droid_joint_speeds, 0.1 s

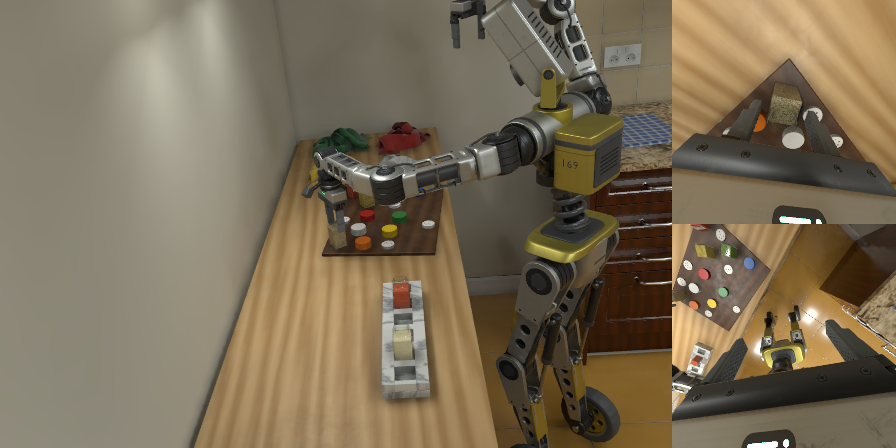R joints 155 10 -124 55 151 -115 39, 390 -103 519, 0 0 -100, 0 -100 0, 110. L joints 79 62 -79 75 -96 90 86, 489 433 91, 0 0 -100, 96 -29 0, 61. Torso joints 473. Base. Camera -892 1531 974, 70 -56 -45, -67 -74 -13

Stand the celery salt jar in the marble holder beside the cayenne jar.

[0.00, 0.00, 0.00, 0.00, 0.00, 0.00, 0.00, 0.00, -0.12, -0.02, -0.03, -0.02, -0.02, -0.15, 0.00, 0.44, 0.000, 0.000, 0.000, 0.00]
